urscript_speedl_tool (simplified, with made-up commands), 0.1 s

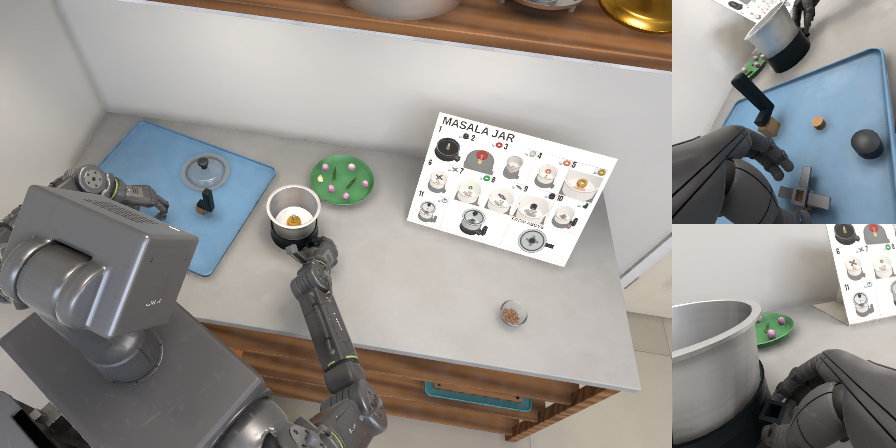R -11 1058 626, -42 71 56, 80 0 60, 16, tips 13 23 105, 20 52 106, 5 52 106, -8 36 47, -18 35 43. L -422 1045 693, 0 100 0, -93 0 -37, 37, tips 13 -15 105, 20 -65 106, 6 -64 105, -8 -34 55, -18 -32 50. Base. Camera 1082, 4 83 55, 100 -5 0

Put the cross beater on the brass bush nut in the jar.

right: speedl(in_tool([0.000, 0.000, 0.000, 0.00, 0.00, 0.00]), a=5)
right: rq_move(251)
right: set_thumb([0.000, 0.000, 0.000])
right: set_index([0.000, 0.000, 0.000])
right: set_middle([0.000, 0.000, 0.000])
right: set_ring([0.000, 0.000, 0.000])
right: set_little([0.000, 0.000, 0.000])
left: speedl(in_tool([-0.001, -0.004, 0.022, 0.00, 0.00, 0.00]), a=5)
left: rq_move(161)
left: set_thumb([0.000, -0.017, 0.000])
left: set_index([0.000, 0.021, 0.000])
left: set_middle([0.000, 0.015, 0.000])
left: set_ring([0.000, 0.000, 0.000])
left: set_little([0.000, 0.000, 0.000])
set_base([0.000, 0.000, 0.00])
